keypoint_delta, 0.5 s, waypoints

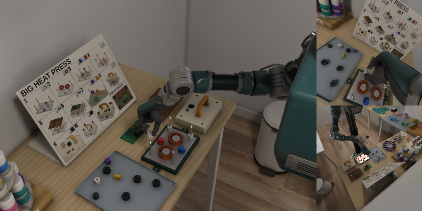R -35 893 878, 1 97 -24, -86 13 49, 5, tips 15 32 124, 16 59 126, 7 45 63, -10 43 56, -22 42 51. Base. Camera 1024, -1 66 75, 100 1 0

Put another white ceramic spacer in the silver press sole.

R503524500491501504498499499t501512496i502487496m500500500r500499500l501500500 B500500500
